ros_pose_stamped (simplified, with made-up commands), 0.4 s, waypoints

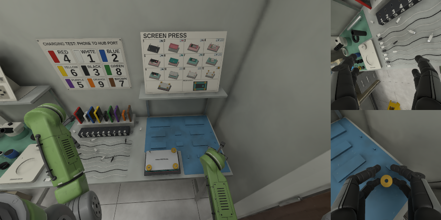R 472 -278 48, 52 -42 -74, -62 -79 1, 20, tips 18 -18 147, 18 18 146, -18 22 148, -18 -20 148. L 417 504 224, 19 47 -86, -26 -82 -50, 126, tips 18 74 147, 18 -74 146, -18 -74 146, -18 74 147. Base. Camera 115 3 719, 74 3 -67, 4 -100 0
right_pose: {position: {x: 0.4724, y: -0.2783, z: 0.0483}, orientation: {x: 0.883, y: -0.302, z: 0.338, w: 0.120}}
right_gripper: {position: 0.0205}
right_thumb: {thumb_x: 0.0183, thumb_y: -0.0184, thumb_z: 0.1468}
right_index: {index_x: 0.0184, index_y: 0.0181, index_z: 0.1464}
right_middle: {middle_x: -0.0184, middle_y: 0.0220, middle_z: 0.1476}
right_ring: {ring_x: -0.0184, ring_y: -0.0198, ring_z: 0.1475}
left_pose: {position: {x: 0.4174, y: 0.5042, z: 0.2235}, orientation: {x: -0.953, y: 0.151, z: -0.061, w: 0.255}}
left_gripper: {position: 0.1261}
left_thumb: {thumb_x: 0.0184, thumb_y: 0.0741, thumb_z: 0.1466}
left_index: {index_x: 0.0184, index_y: -0.0739, index_z: 0.1464}
left_middle: {middle_x: -0.0184, middle_y: -0.0743, middle_z: 0.1465}
left_ring: {ring_x: -0.0184, ring_y: 0.0740, ring_z: 0.1466}
base: {forward: 0.0000, left: 0.0000, turn_left: 0.000}

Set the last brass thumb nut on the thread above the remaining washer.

right_pose: {position: {x: 0.4735, y: -0.1331, z: 0.0914}, orientation: {x: 0.919, y: -0.169, z: 0.351, w: 0.065}}
right_gripper: {position: 0.0210}
right_thumb: {thumb_x: 0.0183, thumb_y: -0.0186, thumb_z: 0.1468}
right_index: {index_x: 0.0184, index_y: 0.0185, index_z: 0.1465}
right_middle: {middle_x: -0.0184, middle_y: 0.0138, middle_z: 0.1453}
right_ring: {ring_x: -0.0184, ring_y: -0.0140, ring_z: 0.1454}
left_pose: {position: {x: 0.4172, y: 0.5044, z: 0.2235}, orientation: {x: -0.953, y: 0.151, z: -0.061, w: 0.255}}
left_thumb: {thumb_x: 0.0184, thumb_y: 0.0740, thumb_z: 0.1466}
left_index: {index_x: 0.0184, index_y: -0.0737, index_z: 0.1465}
left_middle: {middle_x: -0.0184, middle_y: -0.0741, middle_z: 0.1465}
left_ring: {ring_x: -0.0184, ring_y: 0.0741, ring_z: 0.1465}
base: {forward: -0.0001, left: 0.0000, turn_left: 0.000}
